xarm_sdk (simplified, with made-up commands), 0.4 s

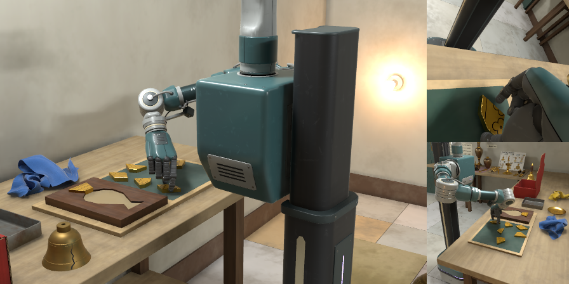R 421 -128 34, 0 0 -100, -84 54 0, 30, tips 15 16 124, 15 77 125, 6 44 74, -10 40 66, -21 39 60. Base. Camera -559 895 571, 60 -75 -29, -78 -63 -1
arm.set_servo_cartesian([421.2, -128.0, 34.3, 179.9, -0.1, -122.8])
arm.set_gripper_position(262)
arm.move_thumb(14.7, 16.0, 124.4)
arm.move_index(15.0, 77.5, 125.5)
arm.move_middle(6.0, 43.8, 73.7)
arm.move_ring(-9.8, 40.4, 66.1)
arm.move_little(-21.5, 38.8, 59.7)
base.move(0.0, 0.0, 0.0)

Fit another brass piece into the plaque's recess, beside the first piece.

arm.set_servo_cartesian([421.2, -128.1, 28.1, 179.9, 0.0, -122.8])
arm.set_gripper_position(193)
arm.move_thumb(14.8, 20.9, 124.5)
arm.move_index(15.1, 72.6, 125.5)
arm.move_middle(6.0, 44.0, 73.6)
arm.move_little(-21.3, 38.7, 59.7)
